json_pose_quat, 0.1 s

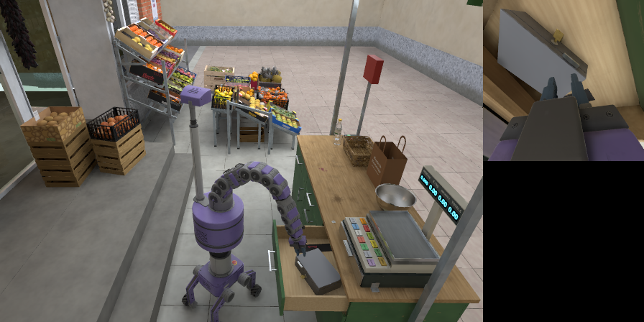R 137 -574 154, 11 -29 -95, -32 89 -31, 30. Base. Camera -1038 -1128 1589, 64 56 -53, 66 -75 0
{"arm": {"position": [0.137, -0.574, 0.154], "rotation": [0.029, -0.171, 0.973, -0.154], "gripper": 0.030}, "base": [0.000, 0.000, 0.000]}

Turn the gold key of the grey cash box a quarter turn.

{"arm": {"position": [0.115, -0.583, 0.151], "rotation": [0.043, -0.037, 0.986, -0.155]}}
